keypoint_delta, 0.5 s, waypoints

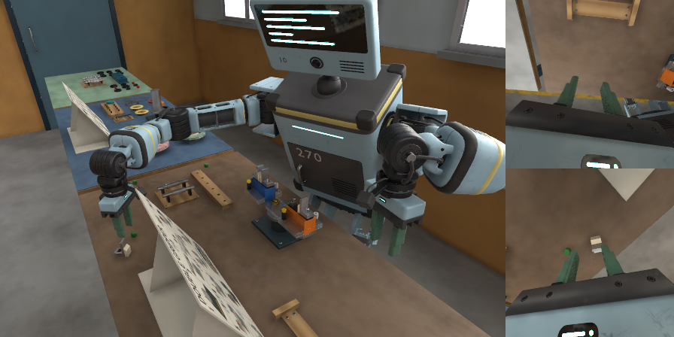R -391 613 821, 0 100 0, -13 0 -99, 43. L 251 472 560, 0 100 -1, -38 1 92, 43. Base. Camera 701, -2 47 88, 100 3 0

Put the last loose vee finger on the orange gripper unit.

R487510482498500500498500500 L501499501
